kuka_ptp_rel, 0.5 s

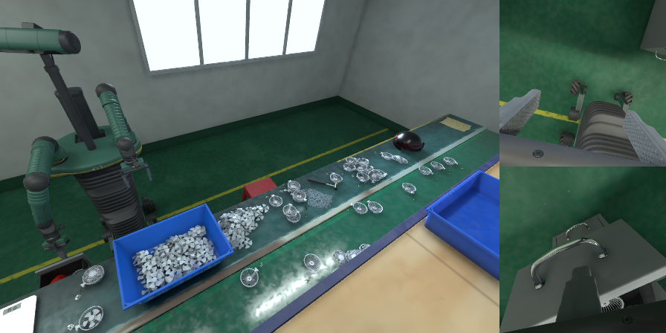R joints 3 87 -20 105 -31 -40 -136, 437 -329 109, 38 -1 -92, 23 97 9, 0. L joints 0 17 0 115 0 49 1, 441 193 505, 0 0 -100, 0 -100 0, 110. Torso joints 626. Base. Camera 1560 213 1432, -64 43 -64, 53 85 4

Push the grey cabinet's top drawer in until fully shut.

R: PTP_REL {A1 0.73, A2 5.58, A3 1.07, A4 -17.18, A5 5.08, A6 0.52, A7 0.23}
L: PTP_REL {A1 0.02, A2 0.12, A3 0.00, A4 0.25, A5 0.01, A6 -0.40, A7 -0.03}
SET_torso({t1 2.1})
